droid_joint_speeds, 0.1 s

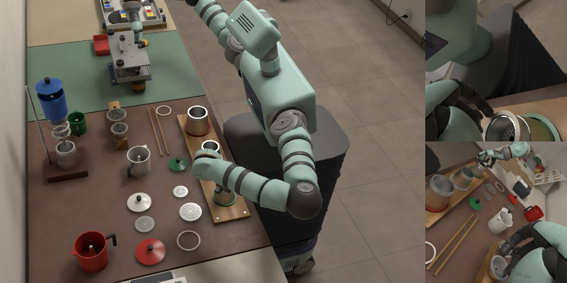R joints 103 97 -66 91 -75 108 87, 470 -331 257, 0 0 -100, 9 100 0, 36, tips 13 6 95, 13 73 95, 5 37 62. L joints 75 97 -61 132 -75 96 59, 311 251 74, 0 0 -100, 77 64 0, 28, tips 13 -11 91, 13 -66 92, 5 -38 52. Torso joints 147. Base. Camera 655 1101 1177, -23 -67 -70, -96 28 4

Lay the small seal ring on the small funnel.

[0.00, 0.00, 0.00, 0.00, 0.00, 0.00, 0.00, 0.55, 0.000, 0.000, 0.000, 0.000, 0.000, 0.000, 0.000, 0.000, 0.000, 0.02, 0.01, 0.02, 0.01, 0.02, 0.02, 0.02, 0.64, -0.005, 0.020, 0.000, 0.000, -0.015, 0.000, 0.000, 0.000, 0.000, 0.000, 0.000, 0.000, 0.00]
